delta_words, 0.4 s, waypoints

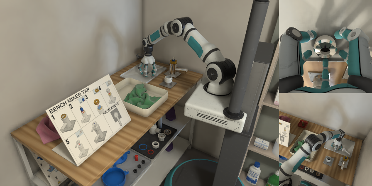R 61 841 1658, 0 100 0, 100 0 3, 77, tips 0 -47 147, 44 -14 147, 28 38 146, -27 38 146, -44 -14 147. Base. Camera 871, 0 53 85, 100 1 0

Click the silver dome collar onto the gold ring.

R left 1 down 6 tipaway 0 close 27t500512500i486504499m492489499r508489499l514505499
